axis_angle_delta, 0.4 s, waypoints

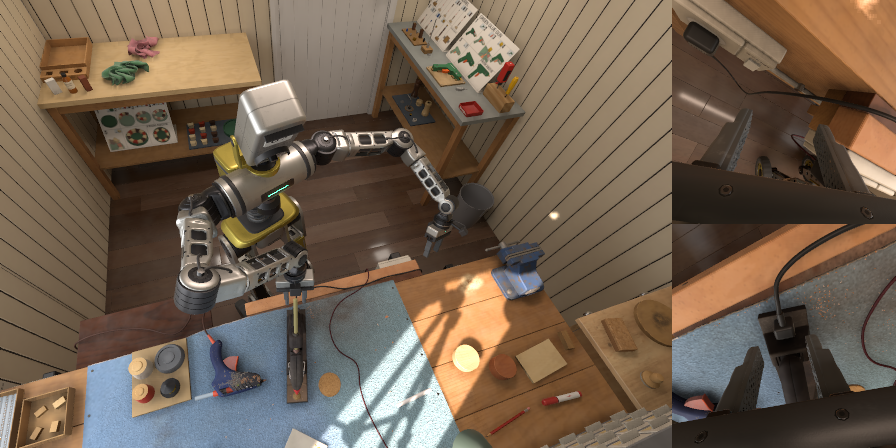R 348 -114 989, 21 -15 -96, 57 82 0, 42. L 489 442 897, 27 -33 -90, -8 -94 32, 60. Base. Camera 680 -348 2030, -38 42 -83, 65 76 9

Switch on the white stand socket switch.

right position: 0.0 0.0 0.0
left position: -1.7 4.9 -6.0; rotation: 0.46 -0.74 -0.50 27.4
base: 0.0 0.0 0.0
